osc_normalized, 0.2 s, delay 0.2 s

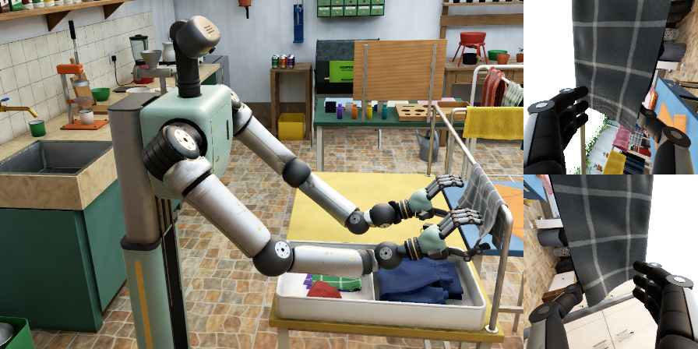R 825 -117 236, 93 -1 36, -36 0 93, 66, tips 0 -42 145, 23 41 147, 0 41 147, -23 40 146. L 820 110 239, 94 0 34, 34 1 -94, 65, tips 0 42 145, 23 -41 147, 0 -41 147, -23 -41 147. Base. Camera 507 -1314 869, -18 91 -37, 98 18 -4

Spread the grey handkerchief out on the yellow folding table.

[-0.030, 0.001, 0.007, -0.013, 0.010, -0.001, -0.05, 0.000, 0.000, 0.000, 0.000, 0.000, 0.000, 0.000, 0.000, 0.000, 0.000, 0.000, 0.000, -0.030, 0.000, 0.006, 0.000, 0.000, 0.000, -0.03, 0.000, 0.000, 0.000, 0.000, 0.000, 0.000, 0.000, 0.000, 0.000, 0.000, 0.000, 0.000, 0.000, 0.000, 0.000]
